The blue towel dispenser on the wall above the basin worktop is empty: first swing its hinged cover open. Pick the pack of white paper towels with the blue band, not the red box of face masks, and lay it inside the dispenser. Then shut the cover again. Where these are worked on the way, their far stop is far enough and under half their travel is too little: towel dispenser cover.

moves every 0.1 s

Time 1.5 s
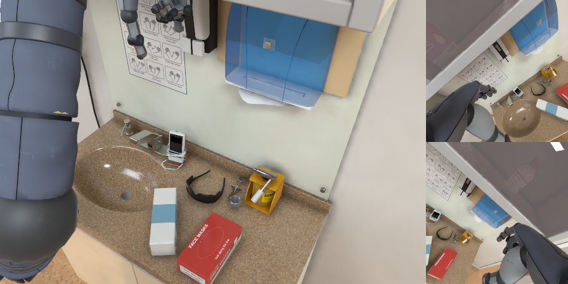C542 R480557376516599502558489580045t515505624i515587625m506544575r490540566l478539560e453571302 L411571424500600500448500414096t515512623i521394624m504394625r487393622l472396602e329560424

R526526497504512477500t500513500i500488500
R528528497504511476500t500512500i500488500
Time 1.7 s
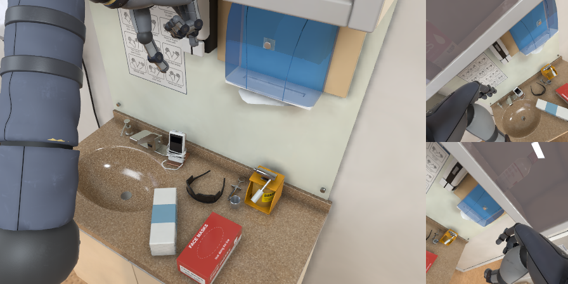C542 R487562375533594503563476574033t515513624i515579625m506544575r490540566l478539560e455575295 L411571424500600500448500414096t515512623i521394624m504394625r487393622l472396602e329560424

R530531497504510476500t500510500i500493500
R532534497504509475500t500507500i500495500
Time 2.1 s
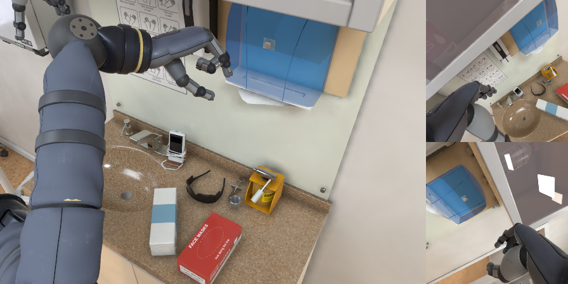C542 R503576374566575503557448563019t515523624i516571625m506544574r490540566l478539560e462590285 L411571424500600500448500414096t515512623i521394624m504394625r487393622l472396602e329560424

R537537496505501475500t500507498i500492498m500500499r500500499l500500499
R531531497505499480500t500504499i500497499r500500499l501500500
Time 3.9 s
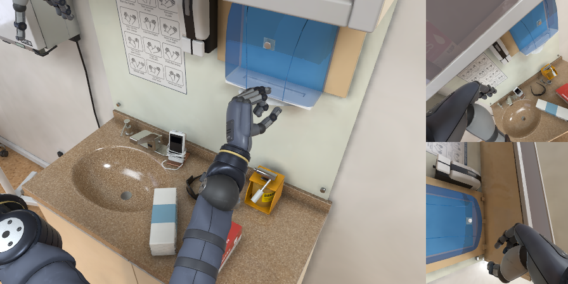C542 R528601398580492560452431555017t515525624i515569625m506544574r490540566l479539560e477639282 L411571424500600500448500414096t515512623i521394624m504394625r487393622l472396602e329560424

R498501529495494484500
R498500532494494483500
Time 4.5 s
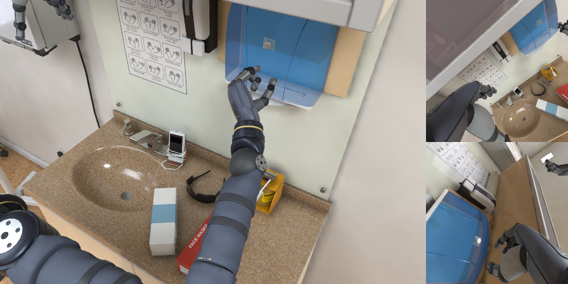C542 R526600423562471573422468553017t515525624i515569625m506544574r490540566l479539560e489633301 L411571424500600500448500414096t515512623i521394624m504394625r487393622l472396602e329560424

R501497543490496479500e514481539
R503496537491498483500e509475533
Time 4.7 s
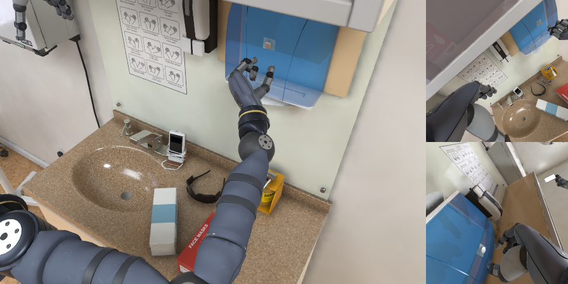C542 R526599433554467577416485552017t515525624i515569625m506544574r490540566l479539560e492630309 L411571424500600500448500414096t515512623i521394624m504394625r487393622l472396602e329560424

R504494528493499488500e505477526
R503495518496499493500e503482520
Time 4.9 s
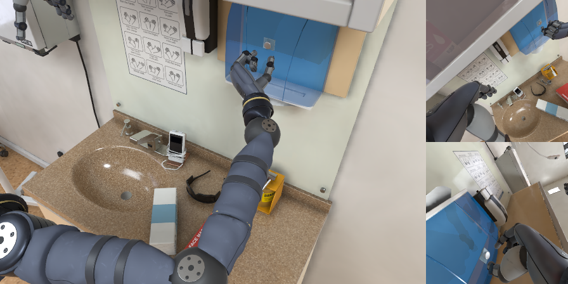C542 R527598440550466580415497552017t515525624i515569625m506544574r490540566l479539560e493624316 L411571425500600500448500414096t515512623i521394624m504394625r487393622l472396602e329560424

R502497510498500497500
hold
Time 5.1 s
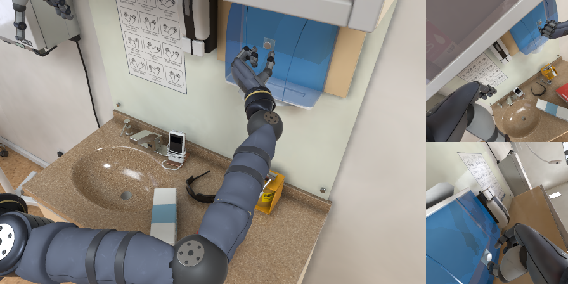C542 R527597442549466580415500552017t515525624i515569625m506544574r490540566l479539560e493622318 L411571424500600500448500414096t515512623i521394624m504394625r487393622l472396602e329560424

R501500500500500500500
hold
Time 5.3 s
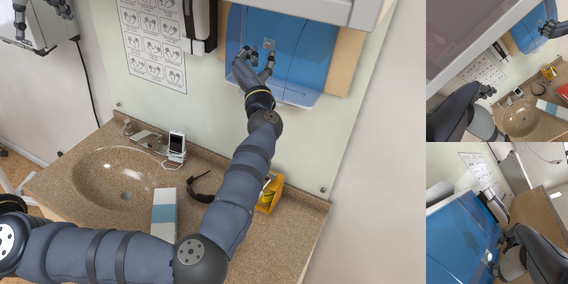C542 R528597442549466580415500552017t515525624i515569625m506544574r490540566l479539560e493621319 L411571424500600500448500414096t515512623i521394624m504394625r487393622l472396602e329560424

hold
R500500501
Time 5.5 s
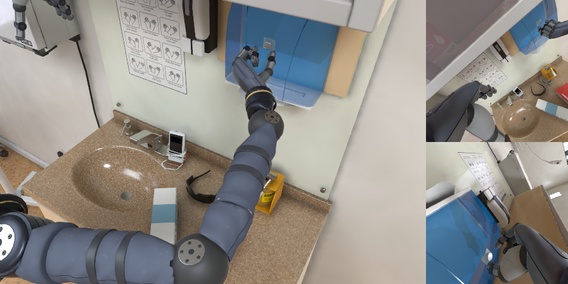C542 R528597442549466580415500552017t515525624i515569625m506544574r490540566l479539560e494621319 L411571424500600500448500414096t515512623i521394624m504394625r487393622l472396602e329560424

R500499503
R501498504
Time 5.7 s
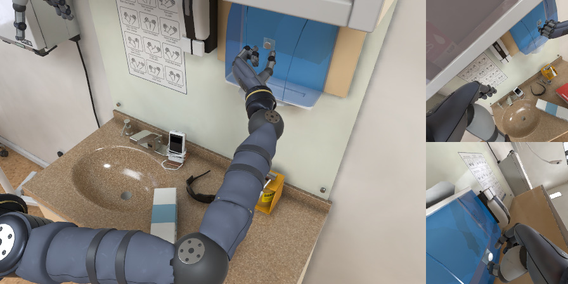C542 R528597443549466580415500552017t515525624i515569625m506544574r490540566l479539560e494621319 L411571424500600500448500414096t515512623i521394624m504394625r487393622l472396602e329560424

R502498504e500494505
R502499505e499493504
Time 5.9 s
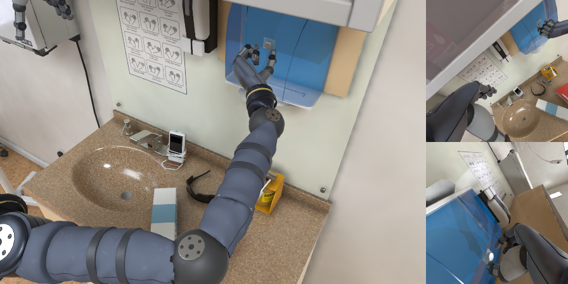C542 R528597444549466580415500552017t515525624i515569625m506544574r490540566l479539560e494620320 L411571424500600500448500414096t515512623i521394624m504394625r487393622l472396602e329560424

R501498505e500493506
R502498504e500495505
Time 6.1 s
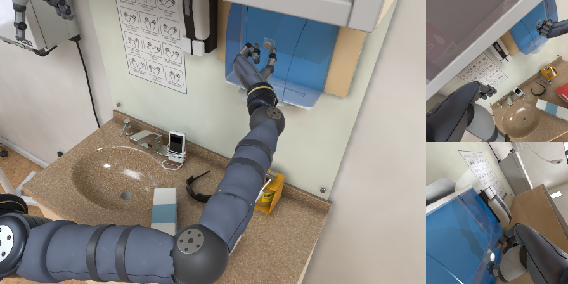C542 R529597445549466580415500552017t515525624i515569625m506544574r490540566l479539560e493619321 L411571424500600500448500414096t515512623i521394624m504394625r487393622l472396602e329560424

R502498504e500495505
R502498504
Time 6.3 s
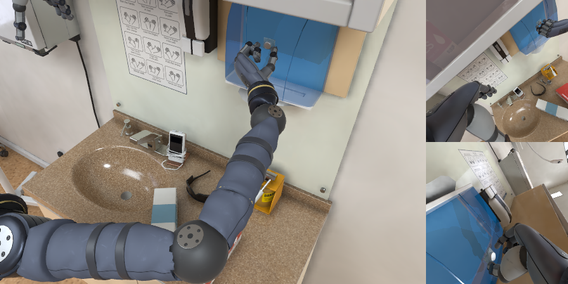C542 R529596446549466580414500552017t515525624i515569625m506544574r490540566l479539560e493618323 L411571424500600500448500414096t515512623i521394624m504394625r487393622l472396602e329560424

R502498503
R502498503
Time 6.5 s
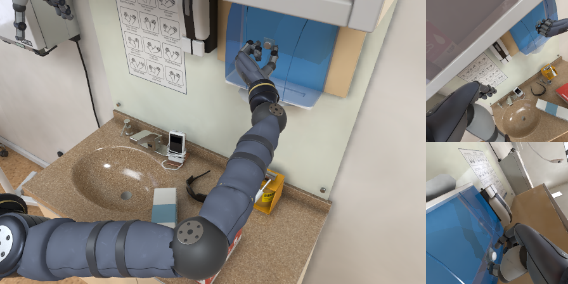C542 R530596446549466580415500552017t515525624i515569625m506544574r490540566l479539560e493617323 L411571424500600500448500414096t515512623i521394624m504394625r487393622l472396602e329560424

R502498504
R502498505
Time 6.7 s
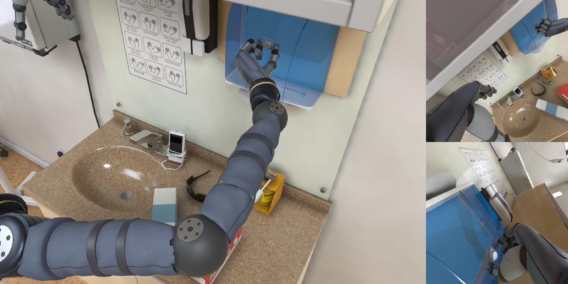C542 R530595447549466580415500552017t515525624i515569625m506544574r490540566l479539560e494617325 L411571424500600500448500414096t515512623i521394624m504394625r487393622l472396602e329560424

R502498504
R500500500
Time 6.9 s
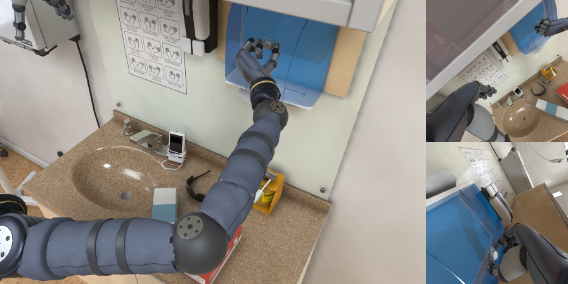C542 R530595448549466580414500552017t515525624i515569625m506544574r490540566l479539560e494616325 L411571424500600500448500414096t515512623i521394624m504394625r487393622l472396602e329560424

Ri500501501
hold
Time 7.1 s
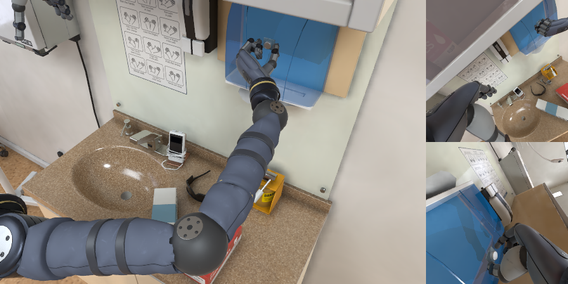C542 R530595448549466580415500552017t515525624i515569625m506544574r490540566l479539560e494616325 L411571424500600500448500414096t515512623i521394624m504394625r487393622l472396602e329560424

hold
hold
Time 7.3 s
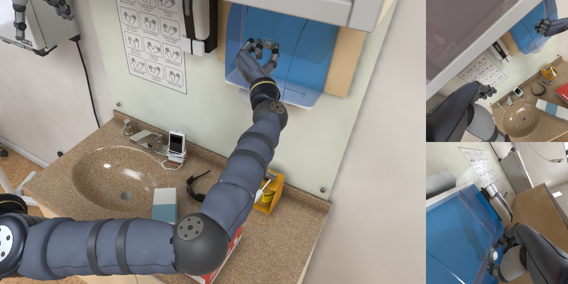C542 R530595447549466580414500552017t515524624i515570626m506544574r490540566l479539560e494617325 L411571424500600500448500414096t515512623i521394624m504394625r487393622l472396602e329560424

hold
Rt501503500i500495499
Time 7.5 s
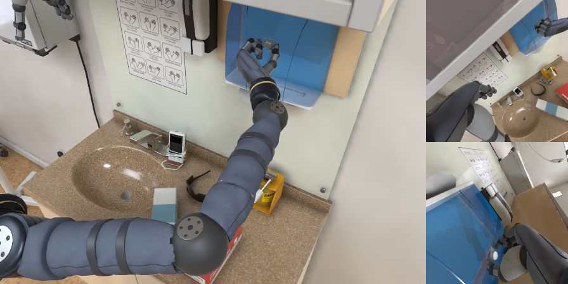C542 R530595447549466580414500552017t515525624i515569626m506544574r490540566l479539560e494617325 L411571424500600500448500414096t515512623i521394624m504394625r487393622l472396602e329560424

Rt501504500i500494499
Rt500504500i500494500
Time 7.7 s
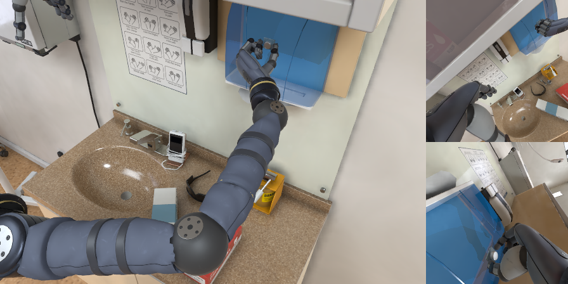C542 R530595448549466580414500552012t515527624i515566625m506544574r490540566l479539560e494617325 L411571424500600500448500414096t515512623i521394624m504394625r487393622l472396602e329560424

Rt500503500
Rt500503500i500496500
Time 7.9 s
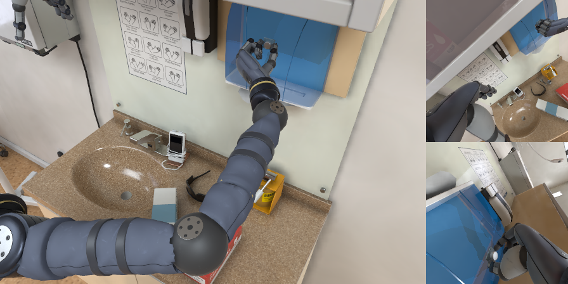C542 R530595447549466580415500552010t515529624i515564626m506544574r490540566l479539560e494617325 L411571424500600500448500414096t515512623i521394624m504394625r487393622l472396602e329560424

Rt500499500i501494500
Ri501494500
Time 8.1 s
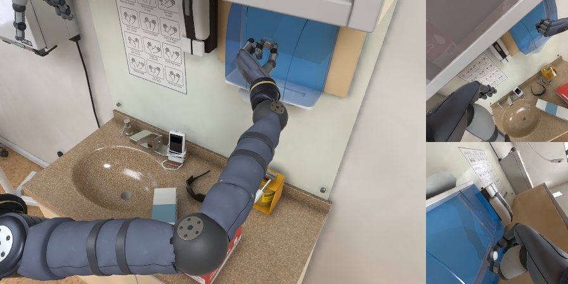C542 R530595447549466580414500552009t515528624i516561626m506544574r490540566l479539560e494617325 L411571424500600500448500414096t515512623i521394624m504394625r487393622l472396602e329560424

Ri501494500
Rt500499500i501493500
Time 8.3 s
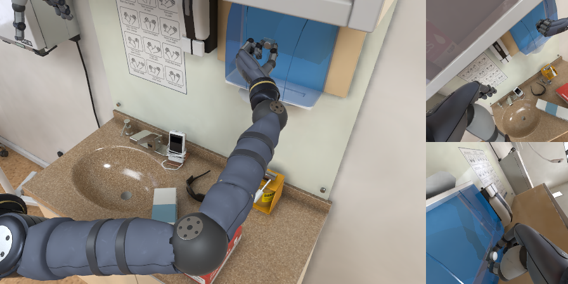C542 R530595447549466581414500552009t515527624i516559626m506544574r490540566l479539560e494617325 L411571424500600500448500414096t515512623i521394624m504394625r487393622l472396602e329560424

Rt501506499i501493498
Rt502519495i503483492m500500498r500500498l500500498
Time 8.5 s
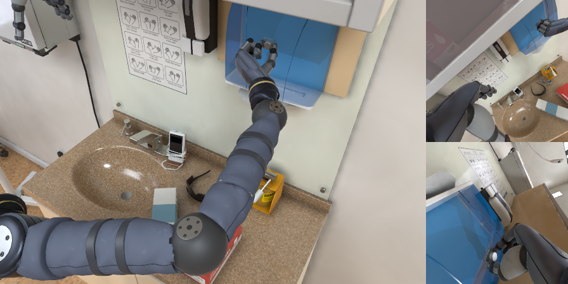C542 R530595448549466581414500552007t515528624i516557626m506544574r490540566l479539559e494617325 L411571424500600500448500414096t515512623i521394624m504394625r487393622l472396602e329560424

Rt503529490i505473486m500500497r500500497l501500497
Rt503530488i506471484m500500497r500500497
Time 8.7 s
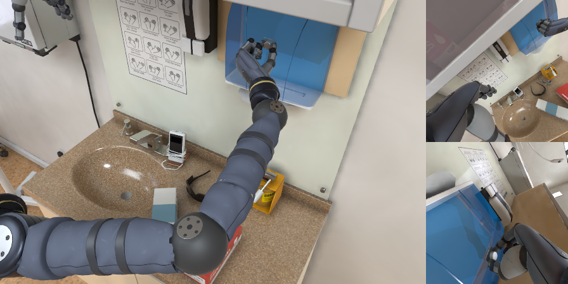C542 R530595448549466580414500552005t515530624i516556625m506544572r490540564l479539557e494616325 L411571424500600500448500414096t515512623i521394624m504394625r487393622l472396602e329560424

Rt503530488i505470484m500500497r500500497l501501497e499496500
Rm500500497r500500497
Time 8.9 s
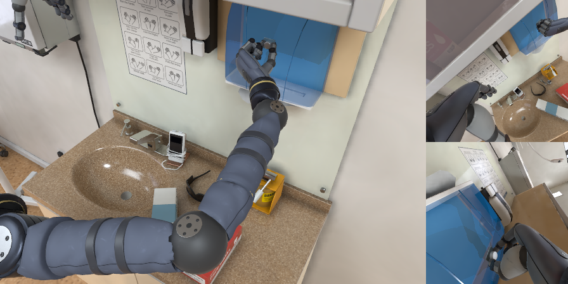C542 R530595448549466580414500552005t515531624i516557625m506544570r490540562l479540556e493616325 L411571424500600500448500414096t515512623i521394624m504394625r487393622l472396602e329560424

Ri506471485m500500497r500500497l500500498
R501502500m500500497r500500497l500500498
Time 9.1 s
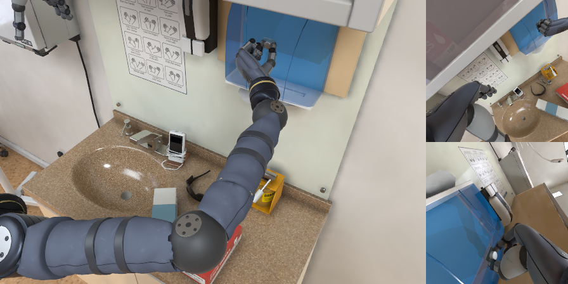C542 R530595448549466580414500552005t515531624i516557625m506544568r490540560l479540554e493615325 L411571424500600500448500414096t515512623i521394624m504394625r487393622l472396602e329560424

R500502498501500499500
R497503494502500498500m500500497r500501497l500501498
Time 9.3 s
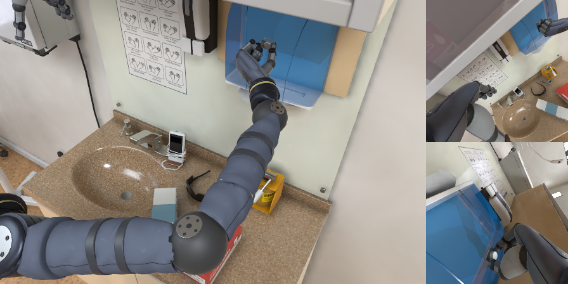C542 R530595447548465580414500552005t515531624i516557625m506544567r490540559l479540553e493616325 L411571424500600500448500414096t515512623i521394624m504394625r487393622l472396602e329560424

R493505488505500497500
R490509482507500496500i506470484m500500497l500501498
